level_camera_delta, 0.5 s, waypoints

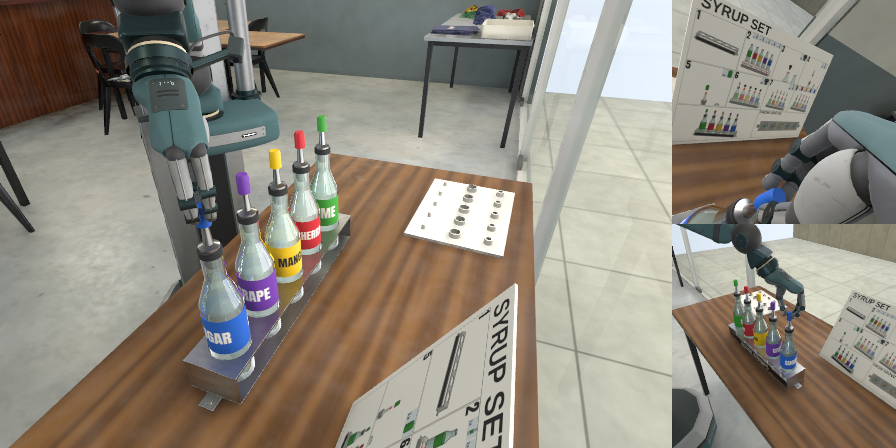R -154 225 393, 0 100 0, 29 0 -96, 10, tips 15 33 125, 24 58 126, 6 58 126. Base. Camera 506, 0 54 84, 100 1 0

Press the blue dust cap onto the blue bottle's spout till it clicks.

R496462514500499500509t500495500i500506500m500506500 B500500500
